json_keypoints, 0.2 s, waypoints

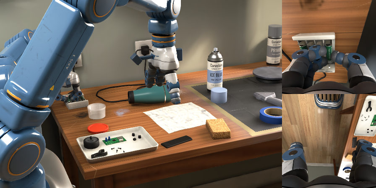R 447 20 295, 0 0 -100, 0 100 0, 115, tips 0 -72 116, 15 70 117, -15 70 117. L 323 745 33, 7 2 -100, -100 -2 -7, 6, tips 0 15 108, 15 -14 109, -16 -14 110. Camera 5 -1050 712, 31 88 -35, 94 -34 -3
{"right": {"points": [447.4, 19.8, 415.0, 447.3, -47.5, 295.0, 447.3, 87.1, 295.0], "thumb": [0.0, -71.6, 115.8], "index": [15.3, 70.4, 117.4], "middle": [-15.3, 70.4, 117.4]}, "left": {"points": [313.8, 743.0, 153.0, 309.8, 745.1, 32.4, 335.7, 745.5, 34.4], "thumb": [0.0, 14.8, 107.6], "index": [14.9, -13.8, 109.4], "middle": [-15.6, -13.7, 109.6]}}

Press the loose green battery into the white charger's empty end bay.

{"right": {"points": [446.9, 19.5, 415.2, 446.9, -47.8, 295.2, 446.9, 86.8, 295.1]}, "left": {"points": [306.2, 730.3, 153.7, 305.2, 732.3, 33.3, 325.1, 732.7, 34.8], "thumb": [0.0, 0.7, 94.8], "index": [14.9, -2.2, 99.6], "middle": [-15.5, -1.3, 99.7]}}
